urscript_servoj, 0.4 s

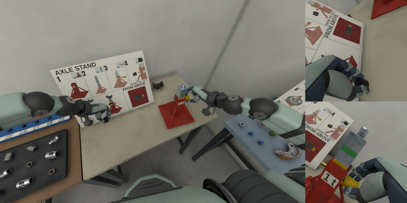R joints 137 93 48 135 32 15 -61, 465 -244 129, 34 39 -86, 90 13 42, 15, tips 13 25 104, 20 53 105, 5 53 105, -8 32 49. L joints 134 49 42 121 34 -6 -54, 452 162 66, -14 -5 -99, -79 60 8, 14, tips 13 -24 105, 18 -49 106, 3 -50 105, -9 -34 55. Torso joints 624. Base. Camera 128 -14 552, 62 -11 -77, -17 -99 0
servoj([2.3927, 1.6177, 0.8347, 2.3550, 0.5548, 0.2596, -1.0633]) # right
rq_move(207) # right
set_thumb([0.013, 0.025, 0.104]) # right
set_index([0.020, 0.053, 0.105]) # right
set_middle([0.005, 0.053, 0.105]) # right
set_ring([-0.008, 0.032, 0.049]) # right
servoj([2.3318, 0.8624, 0.7357, 2.1125, 0.5929, -0.1013, -0.9504]) # left
rq_move(212) # left
set_thumb([0.013, -0.024, 0.105]) # left
set_index([0.018, -0.049, 0.106]) # left
set_middle([0.003, -0.050, 0.105]) # left
set_ring([-0.009, -0.034, 0.055]) # left
set_torso([0.624])
set_base([0.000, 0.000, 0.0000])

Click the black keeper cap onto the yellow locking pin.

servoj([2.3926, 1.6190, 0.8349, 2.3556, 0.5551, 0.2594, -1.0643]) # right
rq_move(255) # right
set_thumb([0.015, 0.043, 0.098]) # right
set_index([0.019, 0.044, 0.102]) # right
set_middle([0.004, 0.044, 0.102]) # right
servoj([2.2736, 0.7601, 0.8556, 2.0413, 0.6351, -0.2023, -0.5771]) # left
rq_move(255) # left
set_thumb([0.013, -0.043, 0.099]) # left
set_index([0.017, -0.039, 0.102]) # left
set_middle([0.004, -0.042, 0.101]) # left
set_ring([-0.009, -0.033, 0.054]) # left
set_base([0.000, 0.000, -0.0002])
